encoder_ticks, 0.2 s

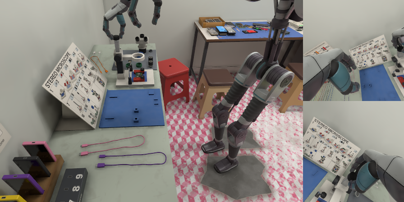R joints 111 59 -107 105 57 -64 71, 747 -323 1095, 0 1 -100, 97 -24 -1, 27, tips 21 34 153, 34 81 155, 9 81 154. L joints 124 30 -102 112 70 -78 86, 659 -29 1248, 0 0 -100, -100 -1 0, 47, tips 21 -24 153, 34 -92 155, 9 -92 154. Torso joints 547. Base. Camera 881 694 1478, -24 -72 -65, -95 32 -1
3308,2715,834,3242,2701,1324,2856,27,21,34,153,34,81,155,9,81,154,3455,2385,892,3322,2844,1161,3029,47,21,-24,153,34,-92,155,9,-92,154,547,0,0,2048

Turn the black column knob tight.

3304,2647,838,3224,2678,1119,3143,12,24,46,150,33,76,154,9,76,153,3456,2386,892,3321,2844,1161,3028,47,21,-24,153,34,-93,155,9,-92,154,546,0,0,2048
